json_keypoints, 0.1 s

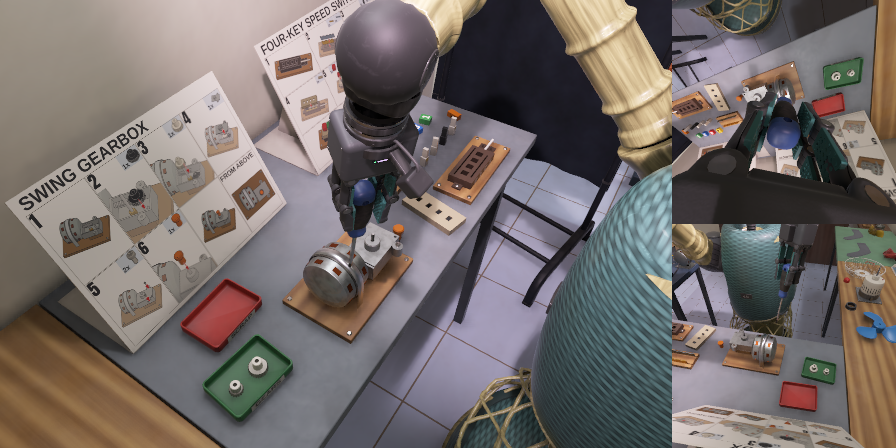R 441 242 317, 17 -14 -97, 58 81 -2, 31. Camera 190 639 761, 41 -56 -72, -81 -59 0
{"arm": {"points": [420.0, 259.4, 433.6, 425.7, 221.6, 317.1, 455.3, 262.8, 316.2]}}

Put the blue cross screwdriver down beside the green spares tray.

{"arm": {"points": [419.0, 312.5, 410.3, 425.9, 277.4, 295.3, 443.3, 287.3, 295.1]}}
